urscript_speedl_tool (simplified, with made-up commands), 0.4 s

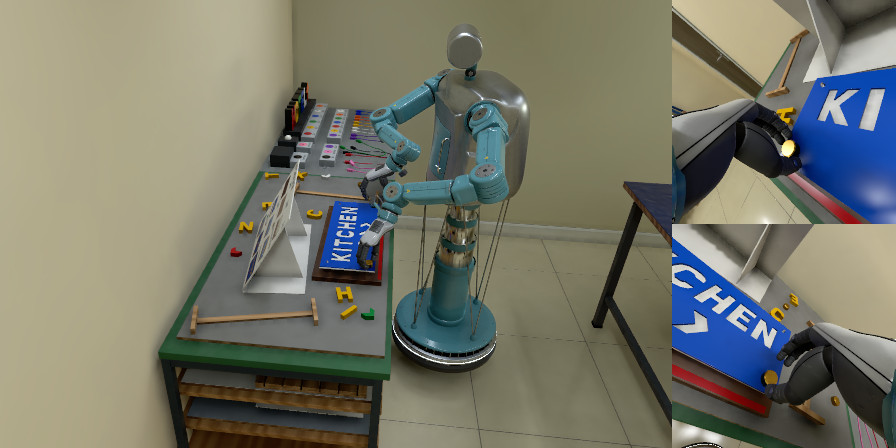R 162 899 1744, 0 100 1, -96 0 26, 41, tips 15 19 124, 23 74 125, 6 75 125. L 122 923 1360, -2 100 -2, 61 3 79, 32, tips 15 -24 124, 24 -70 125, 6 -70 125. Base. Camera 1820, 1 50 86, 100 -2 0

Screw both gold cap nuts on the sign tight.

right: speedl(in_tool([0.000, 0.000, 0.000, 0.00, 0.00, 0.00]), a=5)
right: rq_move(146)
right: set_thumb([0.000, 0.000, 0.000])
right: set_index([0.000, 0.000, 0.000])
right: set_middle([0.000, 0.000, 0.000])
left: speedl(in_tool([-0.001, -0.001, 0.000, 0.00, 0.03, 1.15]), a=5)
left: rq_move(243)
left: set_thumb([0.007, -0.063, -0.024])
left: set_index([-0.003, 0.030, -0.009])
left: set_middle([-0.003, 0.028, -0.012])
set_base([0.000, 0.000, 0.000])
